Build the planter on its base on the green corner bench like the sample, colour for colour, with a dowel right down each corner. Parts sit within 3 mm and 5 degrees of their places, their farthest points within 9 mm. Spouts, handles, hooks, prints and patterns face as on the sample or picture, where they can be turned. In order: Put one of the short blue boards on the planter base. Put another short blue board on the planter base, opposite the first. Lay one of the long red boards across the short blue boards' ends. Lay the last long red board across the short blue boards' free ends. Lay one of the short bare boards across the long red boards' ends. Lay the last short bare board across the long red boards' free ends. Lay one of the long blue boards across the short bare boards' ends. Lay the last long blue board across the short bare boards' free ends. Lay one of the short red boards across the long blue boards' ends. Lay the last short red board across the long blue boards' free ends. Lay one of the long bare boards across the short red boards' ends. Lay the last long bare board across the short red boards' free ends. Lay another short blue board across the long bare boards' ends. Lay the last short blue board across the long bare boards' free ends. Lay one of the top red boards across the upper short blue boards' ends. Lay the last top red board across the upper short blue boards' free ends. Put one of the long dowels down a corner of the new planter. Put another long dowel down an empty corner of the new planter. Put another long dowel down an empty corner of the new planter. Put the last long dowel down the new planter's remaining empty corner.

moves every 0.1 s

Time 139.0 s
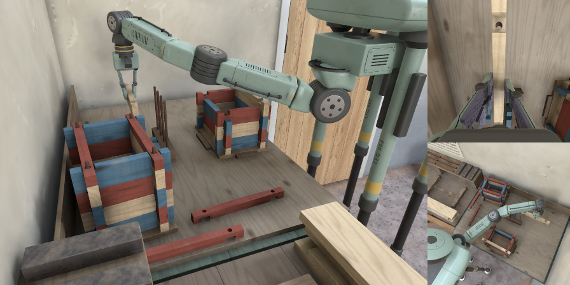C528 R423592517500600501593500536019e497556470

R517446495e509470499
R525449493e508472484
R532455492e508476473
R540464489
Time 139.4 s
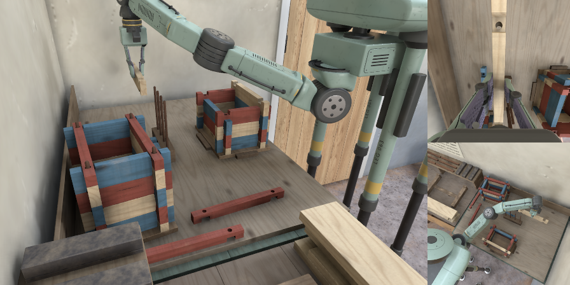C528 R432574515499600500593501537019e501545465

R548473488
R553484486
R556493486e512493450
R558501485e513495452
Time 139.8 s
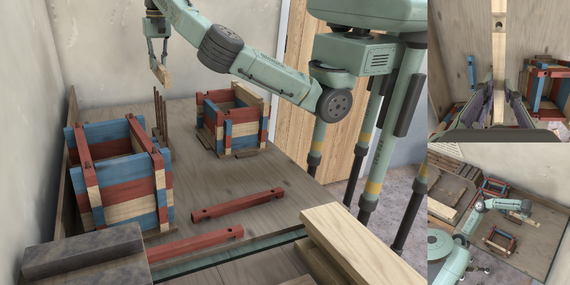C528 R456566510498600500593501537019e505540444

R557505485e514499456
R556509486e513502461
R557511486e514503463
R556511486e515503467
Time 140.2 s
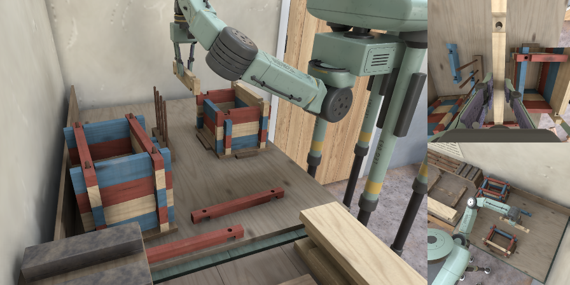C528 R479570504499600500593501537019e511540427

R555513486e515504470
R550515487e513505474
R543516490
R531516493
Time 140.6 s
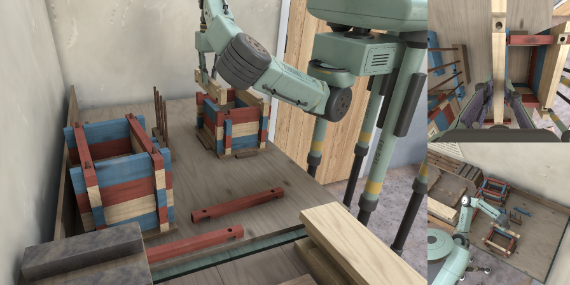C528 R498576499499600500593501537019e517541416

R518514496
R508510498
hold
hold
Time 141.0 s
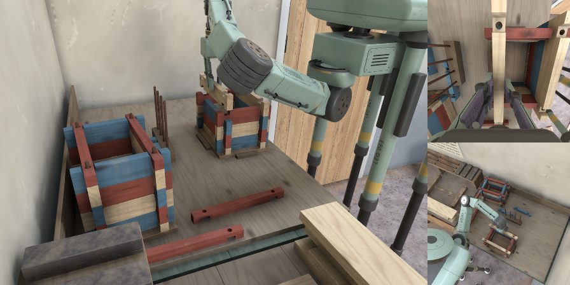C528 R502579498500600500593500537019e518544413

hold
R501505499
R501511499
R500515499
R499515500
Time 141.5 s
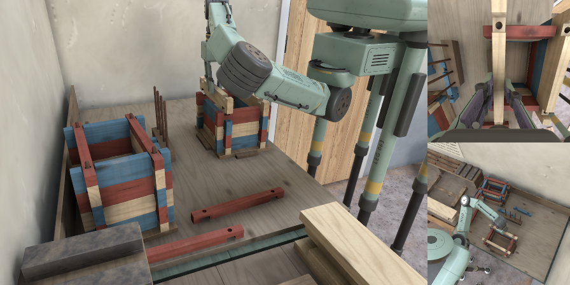C528 R502583498500600500593500537019e517546412

R500514500
R500512500e501502498
R500509500
R500506500
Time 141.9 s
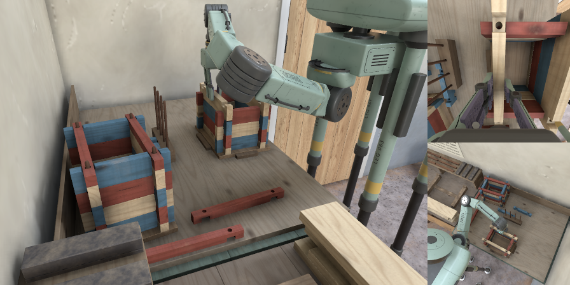C528 R502588498500600500593500537019e517547412

R500503500
hold
hold
R500500500
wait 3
R500500500500500500510
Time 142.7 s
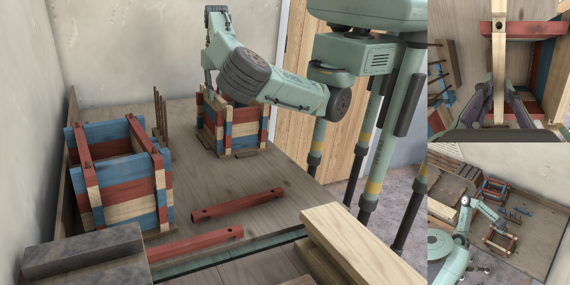C528 R502588498500600500593500537019e517548411

hold
hold
hold
R500496500500500500510
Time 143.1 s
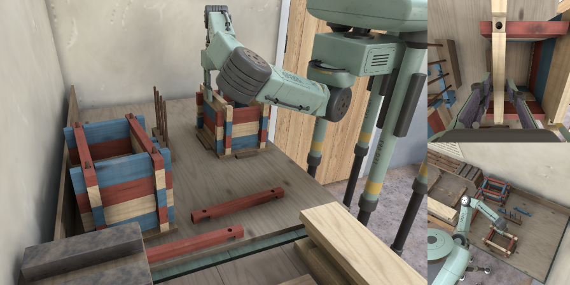C528 R502588498500600500593500537030e517548411

R500485500
R500475493
R498472476500499501500
R494480459499499501500e522501473
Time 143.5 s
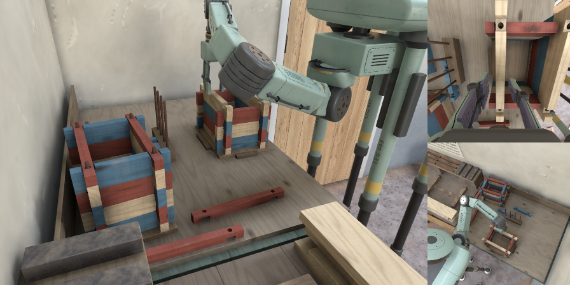C528 R501580494499600500593501537040e520545410

R491493448499500501500e530505465
R487505446e537505463
R481513445499500501500e539505465
R474516449499500502500e534502474
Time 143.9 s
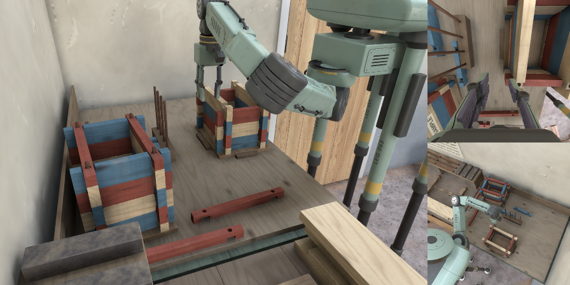C528 R496580472498600500593502537040e534548395

R468518455e522507482
R462521461499500502500e509514489
R456524466e501512495
R453527471498500502500e499501500
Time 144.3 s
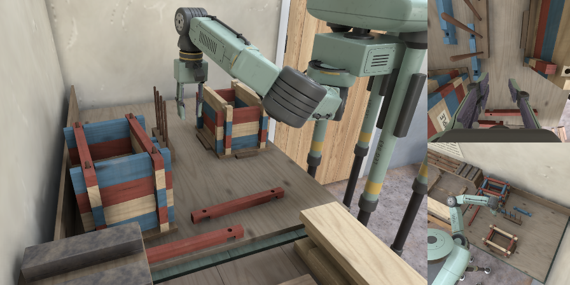C528 R482589455496600499593504537040e540552389

R453529477e493503503
R458533482499500502500e488512503
R468538489499500502500e488519501
R480538493e493517499
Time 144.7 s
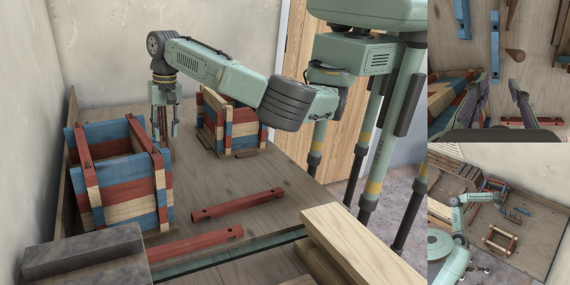C528 R466600447495600498593505537040e536556390

R491530499
R497521501
R500511501500500501500
hold
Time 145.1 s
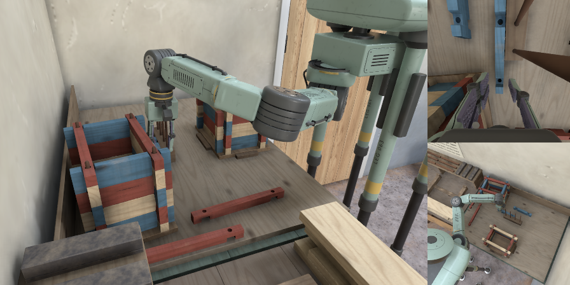C528 R463612446494600497593507537040e535560390

R500500501
hold
hold
R500507500
